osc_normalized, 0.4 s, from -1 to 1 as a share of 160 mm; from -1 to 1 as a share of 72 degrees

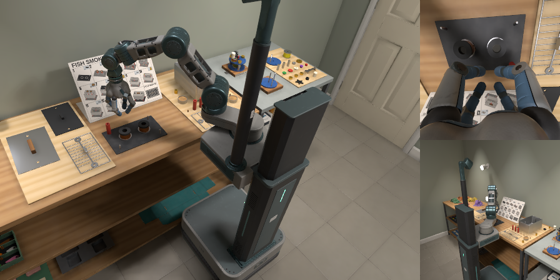R 497 398 132, -3 -4 -100, 75 66 -5, 33, tips 0 -26 157, 26 0 157, 0 26 157, -26 0 158. Base. Camera -636 827 1063, 55 -48 -68, -59 -80 9

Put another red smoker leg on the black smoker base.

[-0.062, -0.572, -0.019, -0.053, -0.013, 0.031, 0.59, 0.000, 0.000, 0.000, 0.000, 0.000, 0.000, 0.000, 0.000, 0.000, 0.000, 0.000, 0.000, 0.000, 0.000, 0.000]
